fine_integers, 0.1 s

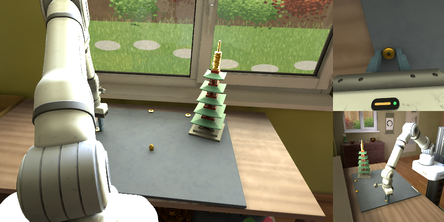R 607 212 26, 0 0 -100, -5 -100 0, 32. Base. Camera -159 -167 600, 86 7 -51, 10 -99 2
60650,21184,2609,31397,-828,19,3226,0,0,0

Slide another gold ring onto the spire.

60654,21167,2598,31398,-828,23,2164,-10,0,0
